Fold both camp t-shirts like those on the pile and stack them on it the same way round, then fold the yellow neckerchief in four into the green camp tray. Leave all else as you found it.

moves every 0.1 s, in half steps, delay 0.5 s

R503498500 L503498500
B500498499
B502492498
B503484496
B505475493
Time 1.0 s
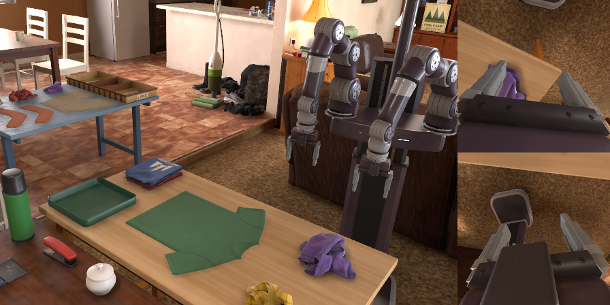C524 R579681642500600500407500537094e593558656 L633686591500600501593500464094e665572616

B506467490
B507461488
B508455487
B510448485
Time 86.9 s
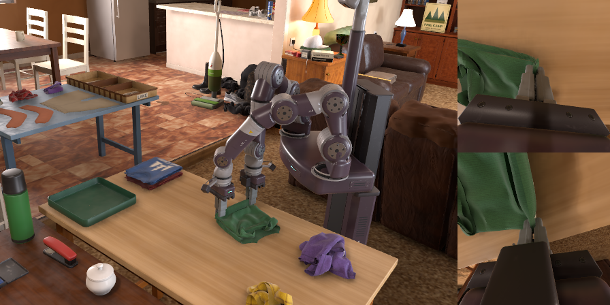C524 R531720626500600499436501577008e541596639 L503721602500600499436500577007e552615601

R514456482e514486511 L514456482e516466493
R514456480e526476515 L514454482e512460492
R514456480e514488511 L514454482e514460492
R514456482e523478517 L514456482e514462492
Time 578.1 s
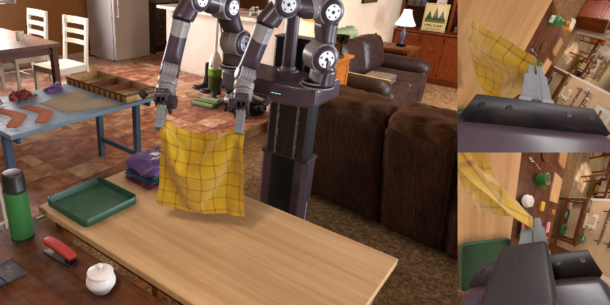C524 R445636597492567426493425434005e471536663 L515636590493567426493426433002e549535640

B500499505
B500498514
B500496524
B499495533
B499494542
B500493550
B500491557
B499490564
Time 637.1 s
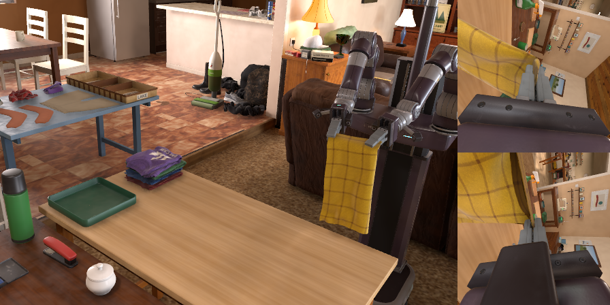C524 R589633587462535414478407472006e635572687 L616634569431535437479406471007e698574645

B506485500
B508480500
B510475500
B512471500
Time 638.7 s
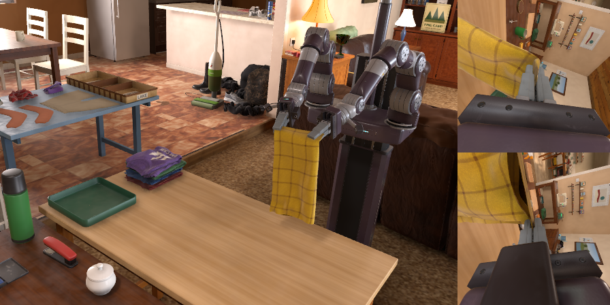C524 R542633598462535414479407471006e591572697 L569634580431535437480406471007e654574656

R498498504 B527433500
B527432500
B528432501
B528432501
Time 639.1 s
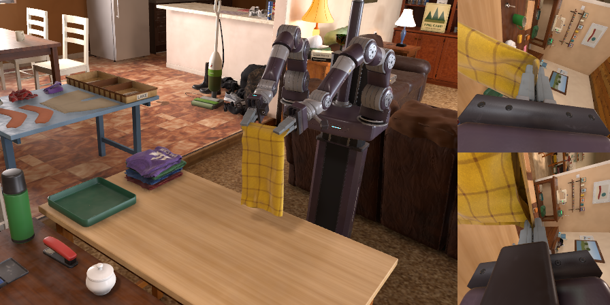C524 R514633605462535414479407471006e563572704 L541634587431535436480406471007e627574662

B527432501
B527432501
B527433500
B526435500
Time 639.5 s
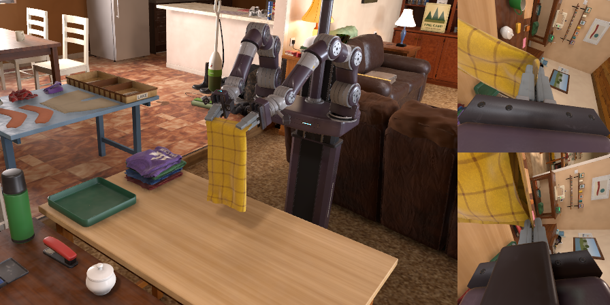C524 R483632613462534414479406472006e532572712 L510634595431535436480406471007e596574670

B526437501
B525438501
B524440500
B523443500
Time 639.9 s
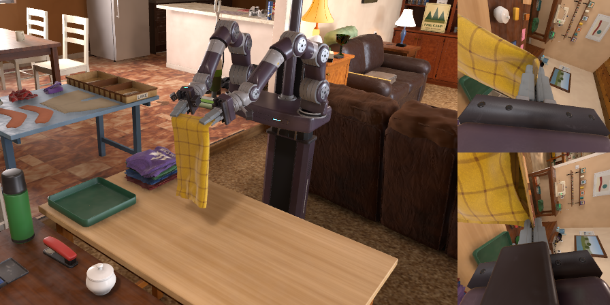C524 R448633621462535414479407472006e493572721 L475633603431535436480406471007e557574680

B522446501
B520450501
B519453500
B518456500
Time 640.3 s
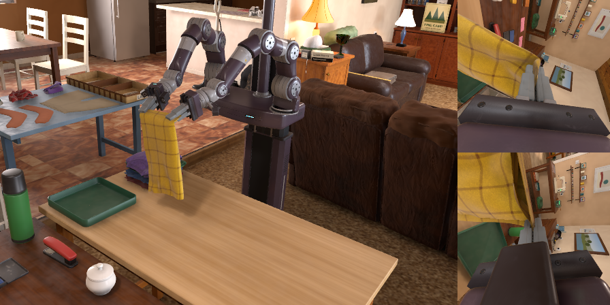C524 R419633628462535414479406472006e465572728 L447634610431535436480406471007e528574687

B516460501
B514464500
B513468500
B511473500
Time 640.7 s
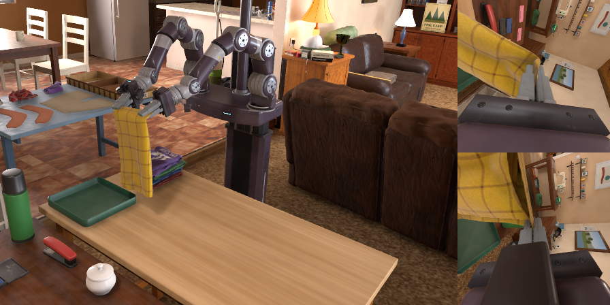C524 R398633633463535414479407471006e446572732 L426634615432535436480406471007e510574691

B509478500
B507482500
B505487501
B503492501
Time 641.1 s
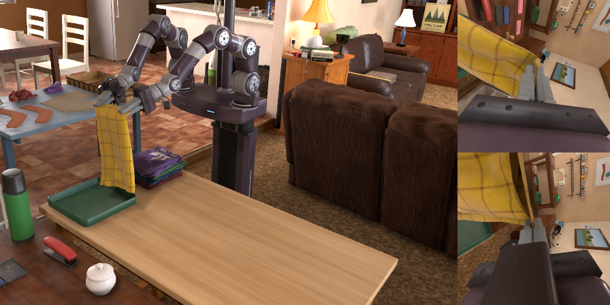C524 R381633637463535414479407471006e428572737 L408634620432535436480406471007e492574696

hold
hold
hold
hold
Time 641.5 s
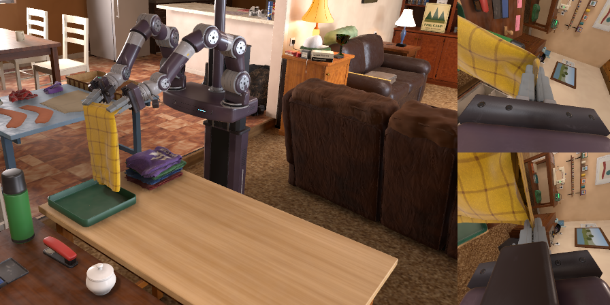C524 R371633639463535414479407471006e417572739 L398634622432535436480406471007e481574698

hold
hold
hold
hold
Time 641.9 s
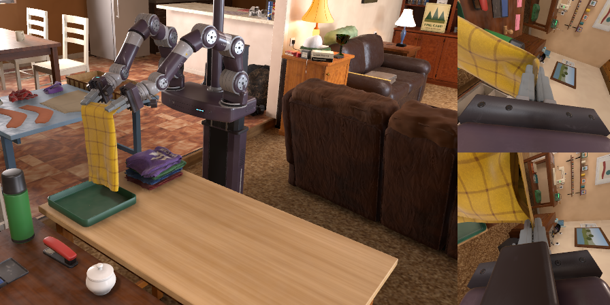C524 R370633640463535414479407471006e415572740 L397634622432535436480406471007e479574699

hold
hold
R501498502 L501498502
hold
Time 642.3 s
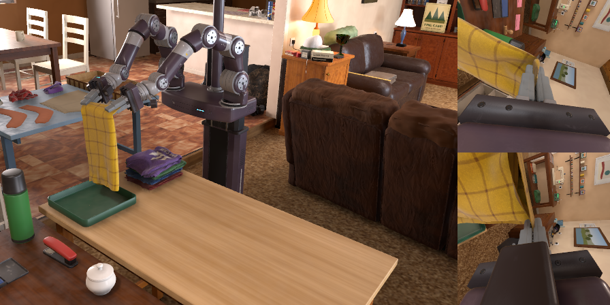C524 R370633639463535414479407471006e415572740 L397634622432535436480406471007e479574699

hold
hold
hold
hold
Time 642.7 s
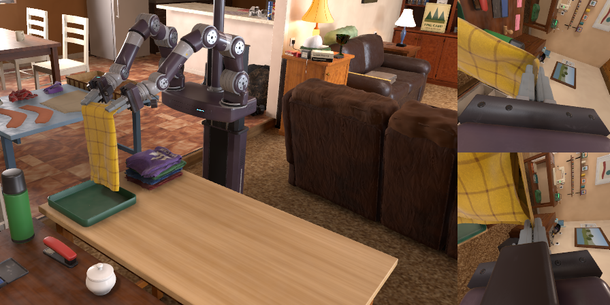C524 R370633639463535414479407471006e415572740 L398634622432535436480406471007e479574699

hold
hold
hold
hold
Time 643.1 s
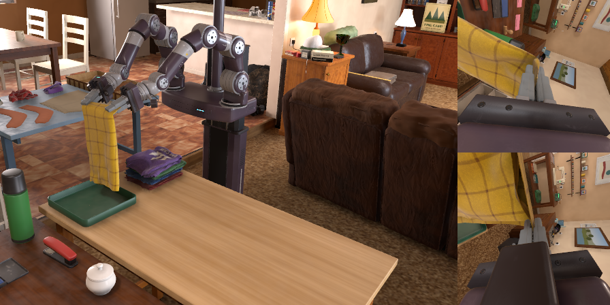C524 R370633639463535414479407471006e415572740 L398633622432535436480406471007e479574699

hold
hold
hold
hold
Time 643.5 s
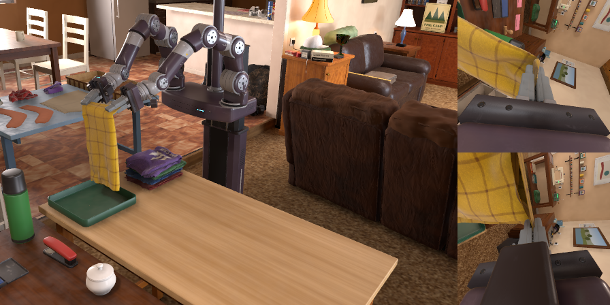C524 R370633639463535414479406472006e415572740 L398633622432535436480406471007e479574699

hold
hold
hold
hold
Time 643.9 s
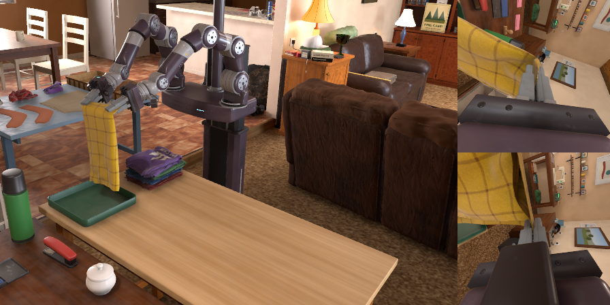C524 R370632639463535414479407471006e415572740 L398633622432535436480406471007e479574699

hold
hold
hold
hold
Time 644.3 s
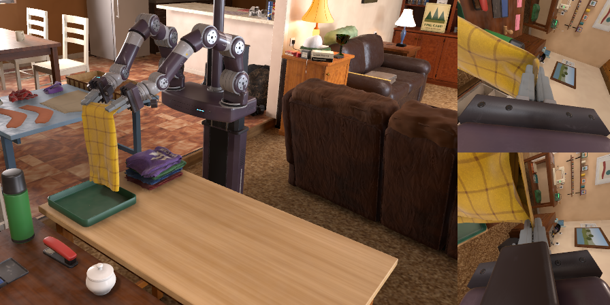C524 R370633639463535414479407471006e415572740 L398633622432535436480406471007e479574699

hold
hold
hold
hold
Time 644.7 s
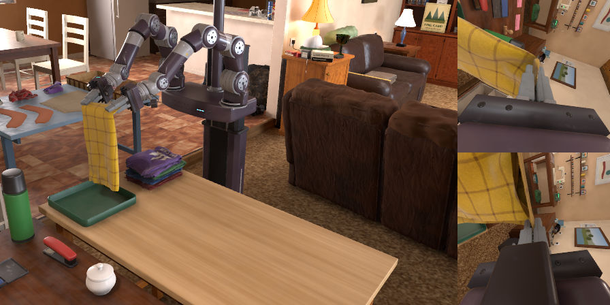C524 R370633639463535414479407471006e415572740 L398633622432535436480406471007e479574699

hold
hold
hold
hold
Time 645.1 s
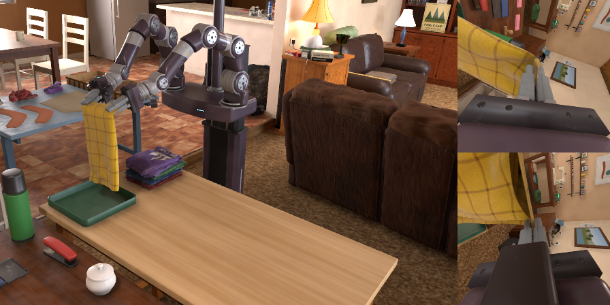C524 R370633639463535414479407471006e415572740 L398633622432535436480406471007e479574699

hold
hold
hold
hold
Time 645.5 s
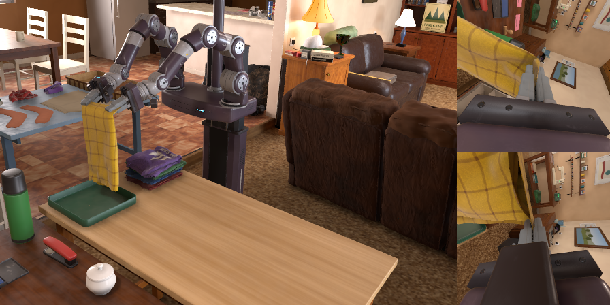C524 R370633639463535414479407471006e415572740 L398633622432535436480406471007e479574699

hold
hold
hold
hold
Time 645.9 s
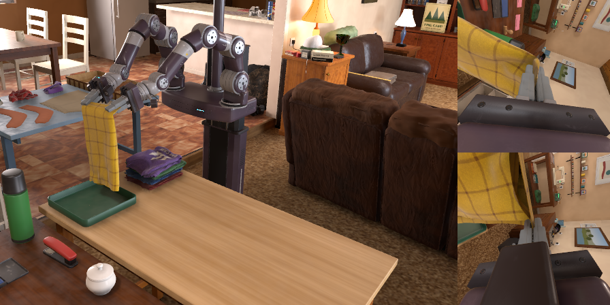C524 R370633639463535414479407471006e415572740 L398633622432535436480406471007e479574699

hold
hold
R501498504 L501500504499500498500
R502500506501502502500 L502502506
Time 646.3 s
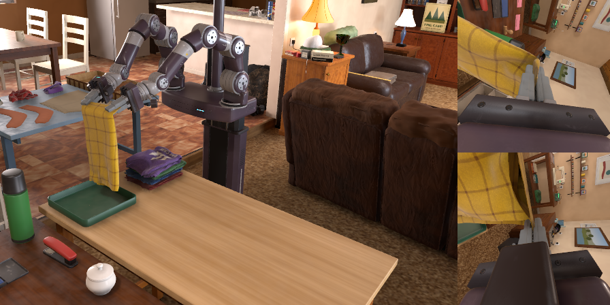C524 R370632639463535414479407471006e415572740 L398633622432535436480406471007e479574699

R503500508 L503502508
R504500509502500499500 L503502508
R503502510 L502504509
R504504512 L503504510
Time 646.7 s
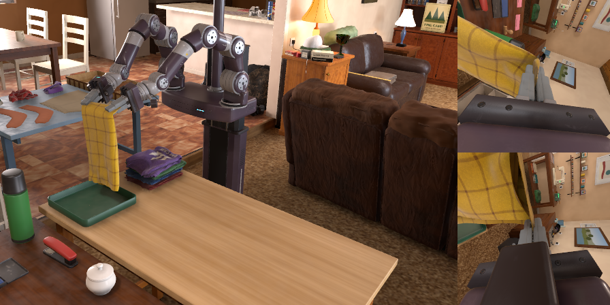C524 R370632639463535414479406472006e415572740 L398633622432535436480406471007e479574699

R505504514 L504504512502502499500
R505502514 L505506514
R506504515 L505506514
R506504515 L503506515501502502500
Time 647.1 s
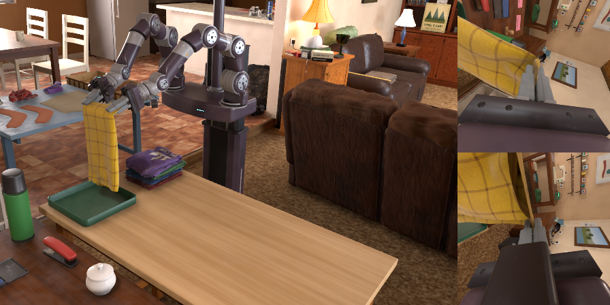C524 R371633641462536415479407471006e415571740 L398634623432535436479406471007e479574699

R503504515 L505508516
R505504516502500499500 L505508516
R507504517 L505508516
R506504515 L505508516502502499500
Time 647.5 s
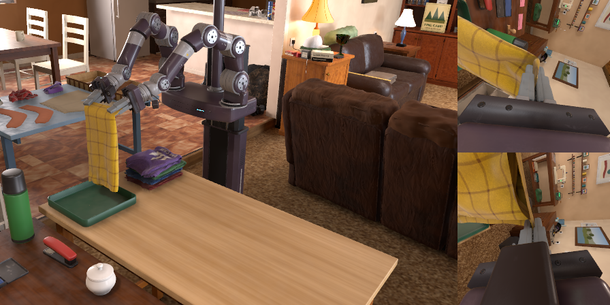C524 R372634643462536415479407471006e416571742 L398636626432536436478407471007e479574700

R506506518 L505508516
R505504516502502499500 L505508516
R506504515 L505506516501502502500
R506504515 L505506514
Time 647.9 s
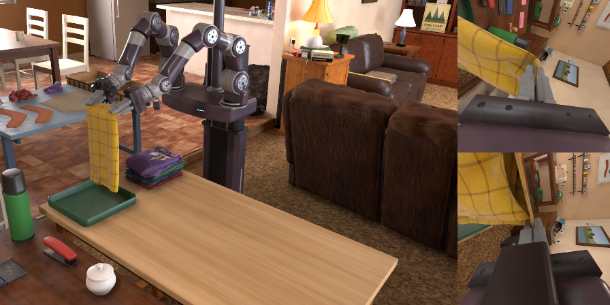C524 R372635646462536415478407470006e416570743 L399638629431536437479407471007e480574701

R505504514 L505506514502502499500
R505502514 L503506515
R505500514 L504506512
R504502512 L504506512
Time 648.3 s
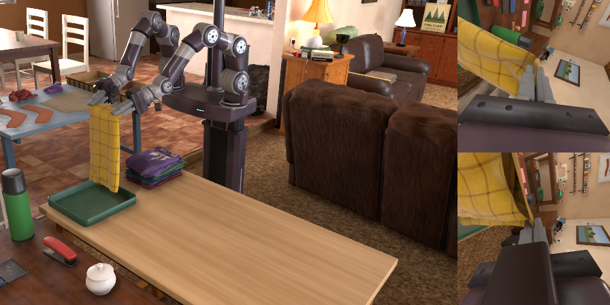C524 R373637650462537415478407470006e417569745 L400640632430536438478407470007e480574702

R503502510 L503504510
R504504509 L502502509500502500500
R503500508502500499500 L503502508
R504498505
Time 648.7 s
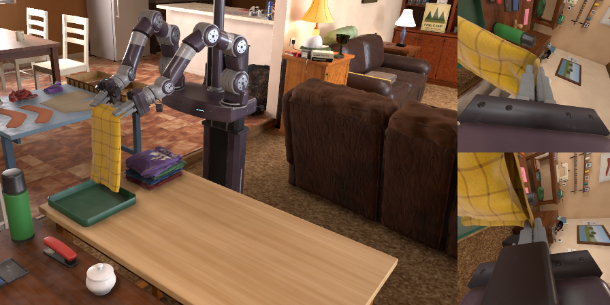C524 R375638653462537415478407470006e417568746 L401642635430537439478407469007e480573703

L501498504
L501498504
hold
hold
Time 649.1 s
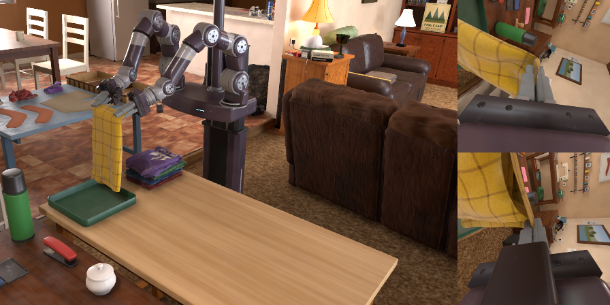C524 R375639654462537415478407470006e417568747 L401643636429537440477408470007e480574704

hold
hold
hold
hold
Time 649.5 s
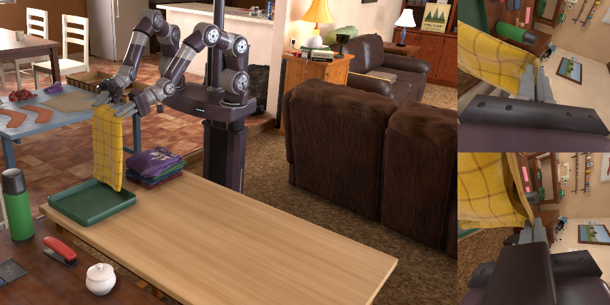C524 R375639655462538416477408469006e418568747 L401643637429537440477408470007e480574704

hold
hold
hold
R502500503
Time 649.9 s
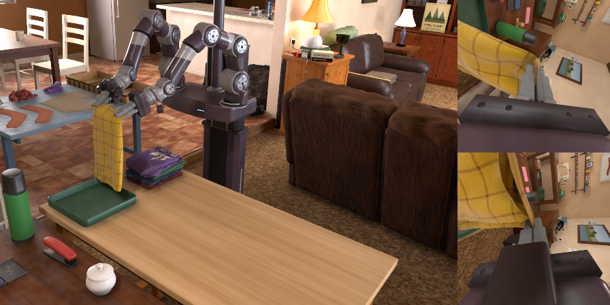C524 R375639655462538416477408469006e418568747 L401643637429537440477408470007e480574704

hold
hold
hold
hold
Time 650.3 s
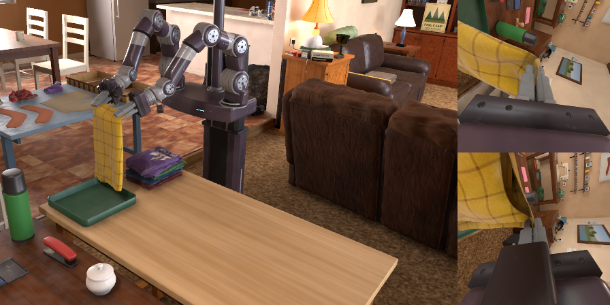C524 R375639655462537415477408469006e417568747 L401643637429537440477407470007e480574704

hold
hold
hold
hold
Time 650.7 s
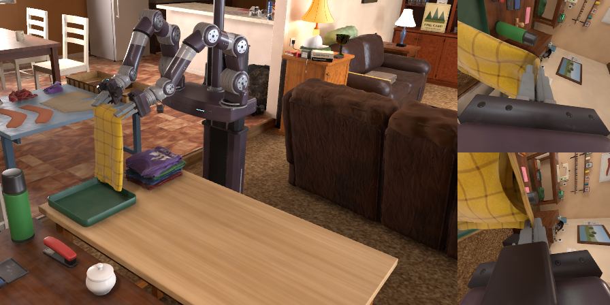C524 R375639655462537415478408469006e418568747 L401643637429537440477407470007e480574704

hold
hold
hold
hold
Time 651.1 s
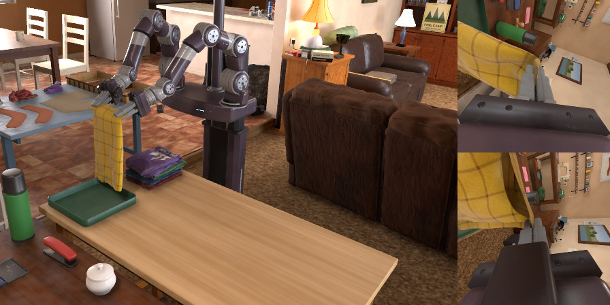C524 R375639655462538415477408469006e418568747 L401643637429537440477408470007e480574704

hold
hold
hold
hold
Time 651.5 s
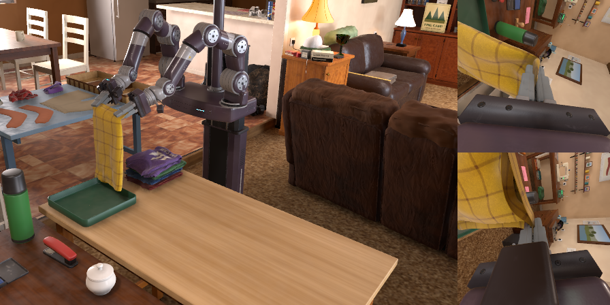C524 R375639655462537416478408469006e418568747 L401643637429537440477408470007e480574704

hold
hold
hold
hold
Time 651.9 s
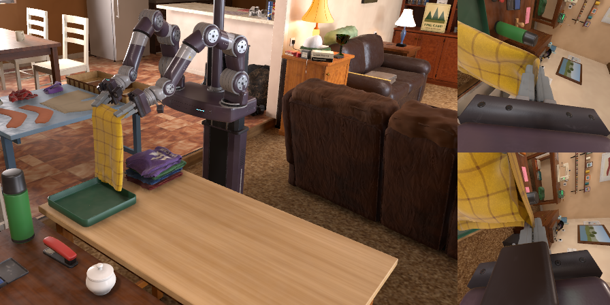C524 R375639655462537415478408469006e418568747 L401643637429537440477407470007e480574704

hold
hold
hold
hold
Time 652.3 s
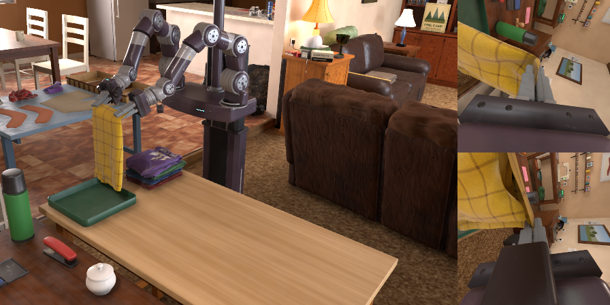C524 R375639655462538416477408469006e418568747 L401643637429537440477408470007e480574704

hold
hold
hold
hold
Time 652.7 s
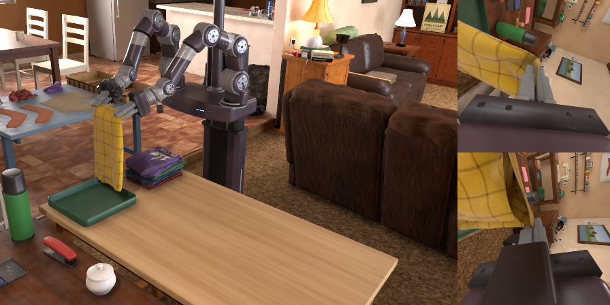C524 R375639655462537415478408469006e417568747 L401643637429537440477407470007e480574704

hold
hold
hold
hold
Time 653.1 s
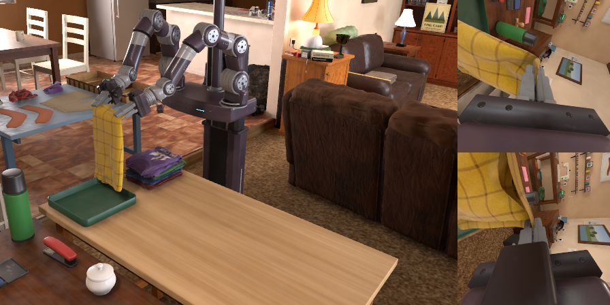C524 R375639655462538416477408469006e418568747 L401643637429537440477408470007e480574704

hold
hold
hold
hold
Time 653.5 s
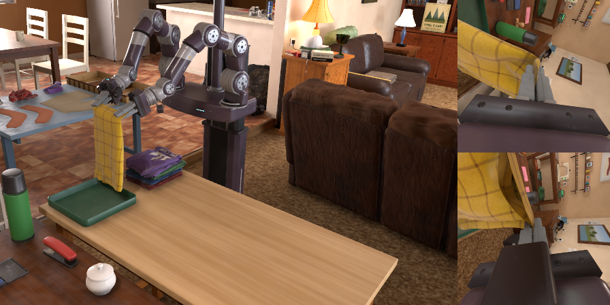C524 R375639655462538416477408469006e418568747 L401643637429537440477407470007e480574704

hold
hold
hold
hold
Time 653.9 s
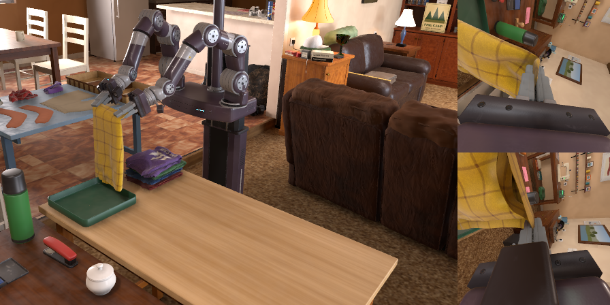C524 R375639655462538416477408469006e418568747 L401643637429537440477408470007e480574704

hold
hold
hold
hold
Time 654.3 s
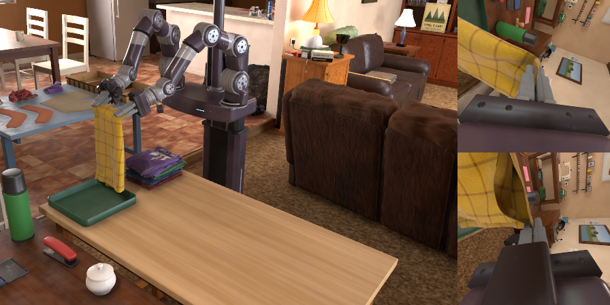C524 R375639655462538416477408468006e418568747 L401643637429537440477407470007e480574704

hold
hold
hold
hold
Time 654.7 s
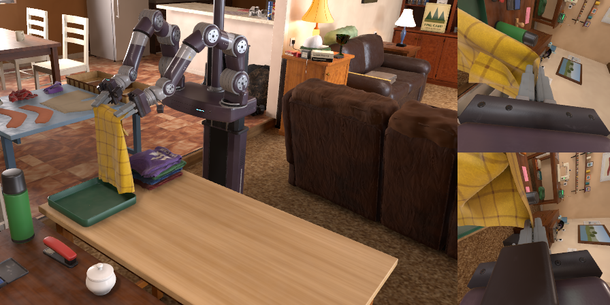C524 R375639655462538416477408469006e418568747 L401643637429537440477408470007e480574704

hold
hold
hold
hold
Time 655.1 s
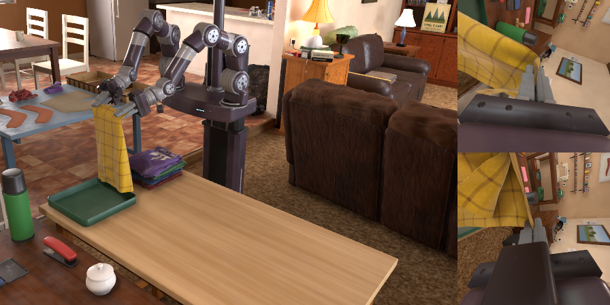C524 R375639655462538416478408469006e418568747 L401643637429537440477408470007e480574704

hold
hold
hold
hold
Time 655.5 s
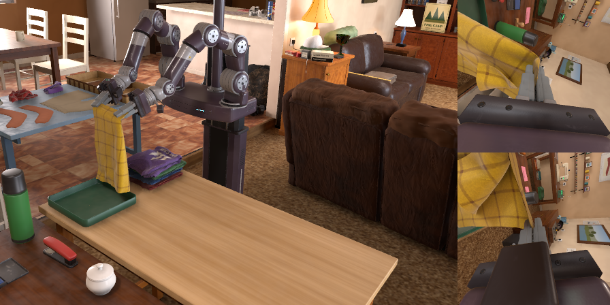C524 R375639655462537415478408469006e418568747 L401643637429537440477408470007e480574704

hold
hold
hold
hold
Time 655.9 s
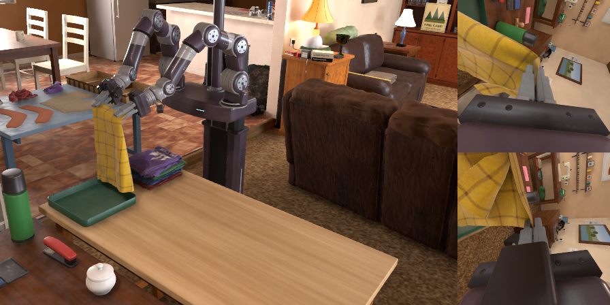C524 R375639655462538416477408469006e418568747 L401643637429537440477408470007e480574704

hold
hold
hold
hold
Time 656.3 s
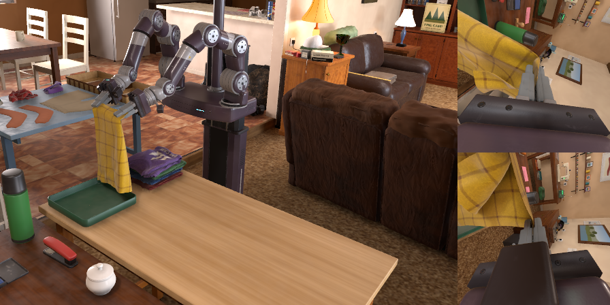C524 R375639655462538416477408469006e418568747 L401643637429537440477408470007e480574704

hold
hold
hold
hold
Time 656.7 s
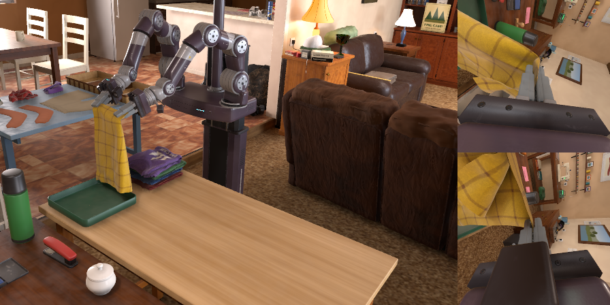C524 R375639655462538416477408469006e418568747 L401643637429537440477408470007e480574704

hold
hold
hold
hold
